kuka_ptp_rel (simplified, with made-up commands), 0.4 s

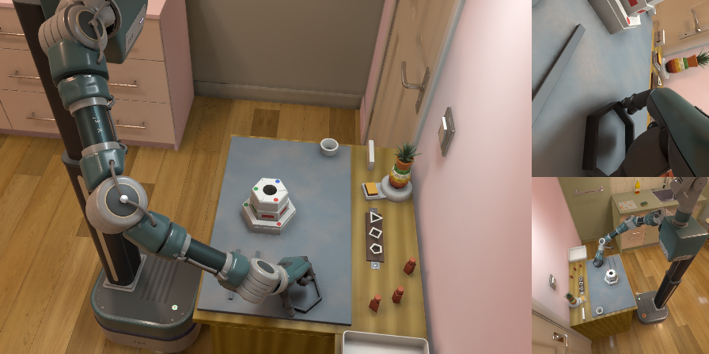R joints 36 50 -63 56 129 -40 -127, 562 -327 28, 44 -4 -90, 15 99 3, 96, tips 15 -12 123, 24 106 124, 6 106 126, -10 40 66, -22 39 60. Torso joints 916. Base. Camera 570 -993 1178, -10 66 -75, 98 17 2

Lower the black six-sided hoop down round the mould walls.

GRIP(79.5)
SET_thumb({thumb_x 0.0, thumb_y 3.4, thumb_z 0.8})
SET_index({index_x 0.0, index_y -3.5, index_z 0.4})
SET_middle({middle_x 0.0, middle_y -3.6, middle_z 0.0})
